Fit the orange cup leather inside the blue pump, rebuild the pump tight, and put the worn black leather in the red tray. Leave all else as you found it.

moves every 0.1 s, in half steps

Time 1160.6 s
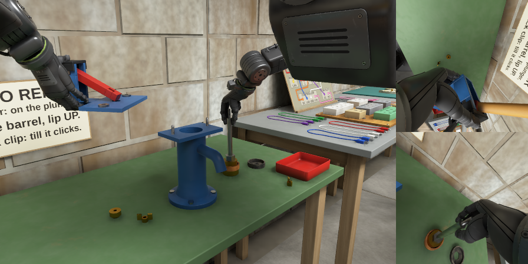C516 R524561486500600500447500585011t509528604i522553606m505549603r491536547l482535543e609492471 L430520415514507599493401508081t513510603i519405602m504406605r490404600l476418589e448477304

R506498498500394500500t502494500i499504500m500507501r500500501l500500502e532462504 Lr500522505
R506498498500386500500t503495500m500508502r500498505l500498504
R506496498499390503500t504497500i499501500m500504501r500499504l501497504e485426511
R505494502500402504500t502499500i499500500r500498504l501498504
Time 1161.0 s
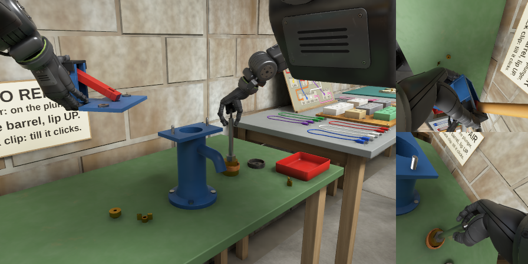C516 R525562485502600499407503537023t512522604i521556605m505557605r492534550l482533546e613484472 L430520415514507599493401508081t513510603i519405602m504406605r491404600l476418589e448477304

R503492507502416504500t501501500m501499500r500498503l500500502
R501492508502426504500r500499503l500500502e489514500
R503496503501422502500e494550496
R504496498499400503500
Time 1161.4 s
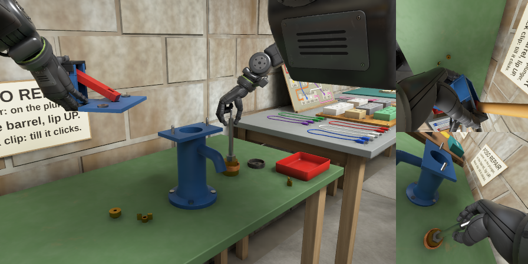C516 R524562486502600501400502490021t513522604i520556605m506556605r492533554l482533549e611483473 L430520415514507599493401509081t513510603i519405602m504406605r491404600l476418589e448477304

R503496497499378503500r500500501l501500501
R502496495497364503500e405552489
R501496493497370503500t500502501i500496500m500498501r500501501
R502496495499410503500t500504501i500494500m500496501
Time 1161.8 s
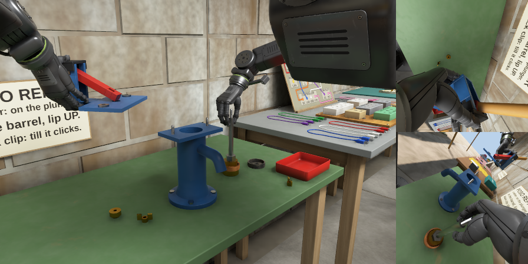C516 R524562486501600500432501426020t513523604i520555606m506555605r492533555l482533550e599492471 L430520415514507599493401509081t513510603i519405602m504406605r491404600l476418589e448477304

Rt500505500i500494500m500495500
R506496498t499506500i500494500m500494500
Rt500506498i499497499m499498499
Rt501513496i499495498m499496498r500500498l500500498
